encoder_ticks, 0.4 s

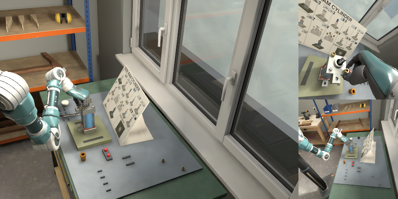R joints 20 0 -25 102 -34 -110 71, 522 -117 1007, 4 -3 -100, 48 -88 5, 7, tips 15 32 125, 16 63 126, 7 45 70, -10 42 62, -22 41 55. Torso joints 873. Base. Camera -525 -883 1920, 77 30 -56, 40 -92 6
2270,2049,1768,3205,1663,791,2854,7,15,32,125,16,63,126,7,45,70,-10,42,62,-22,41,55,873,0,0,2048

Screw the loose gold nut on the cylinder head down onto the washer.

2270,2049,1769,3205,1663,791,2854,0,4,39,124,27,56,125,7,45,69,-10,42,62,-22,41,55,873,0,0,2048
